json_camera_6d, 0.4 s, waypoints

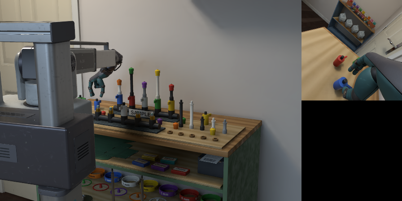R -288 -33 2132, 1 97 23, -87 -10 48, 42, tips 15 19 122, 24 76 123, 6 76 123, -8 31 78, -18 32 70. Base. Camera 1384, -1 -97 -23
{"arm": {"position": [-0.288, -0.033, 2.132], "rotation": [-0.486, 0.203, -0.850, -0.874, -0.098, 0.477], "gripper": 0.042, "thumb": [0.015, 0.019, 0.122], "index": [0.024, 0.076, 0.123], "middle": [0.006, 0.076, 0.123], "ring": [-0.008, 0.031, 0.078], "little": [-0.018, 0.032, 0.070]}, "base": [0.000, 0.000, 0.000]}

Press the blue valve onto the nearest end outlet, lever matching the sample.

{"arm": {"position": [-0.289, 0.005, 2.140], "rotation": [-0.487, 0.203, -0.850, -0.874, -0.097, 0.477], "gripper": 0.029, "thumb": [0.015, 0.024, 0.122], "index": [0.024, 0.065, 0.123], "middle": [0.006, 0.070, 0.123], "ring": [-0.008, 0.031, 0.078], "little": [-0.018, 0.032, 0.070]}, "base": [0.000, 0.000, 0.000]}
